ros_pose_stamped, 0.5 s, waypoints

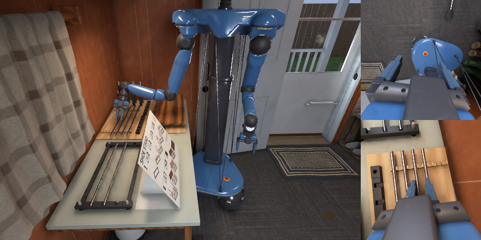R 314 -624 863, 58 1 -81, 27 -95 19, 23. L 232 231 713, 0 0 -100, 10 -100 0, 94. Base. Camera 1357 120 1549, -83 -24 -50, -28 96 -1
right_pose: {position: {x: 0.3136, y: -0.6239, z: 0.8625}, orientation: {x: 0.939, y: 0.158, z: 0.303, w: 0.048}}
right_gripper: {position: 0.0228}
left_pose: {position: {x: 0.2317, y: 0.2310, z: 0.7126}, orientation: {x: -0.999, y: -0.049, z: 0.001, w: 0.000}}
left_gripper: {position: 0.0940}
base: {forward: 0.0000, left: 0.0000, turn_left: 0.000}

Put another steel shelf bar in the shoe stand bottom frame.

right_pose: {position: {x: 0.1931, y: -0.6780, z: 0.8619}, orientation: {x: 0.940, y: 0.153, z: 0.300, w: 0.046}}
base: {forward: -0.0001, left: 0.0000, turn_left: 0.000}
